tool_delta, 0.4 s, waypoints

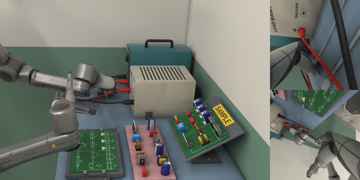R -215 498 1142, -4 -47 88, -31 84 44, 104, tips 9 -10 133, 25 112 135, 7 113 135, -11 113 131. L -111 716 1559, -13 75 65, -98 1 -20, 6, tips 17 -35 122, 18 -68 124, 7 -47 80, -11 -43 71. Base. Camera 723, 2 40 91, 100 -4 0

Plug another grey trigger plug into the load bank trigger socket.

R500500500500500500500i500500500r500500500 L501501502500500500494t501488496i502511495m500500498r500500498 B500500500
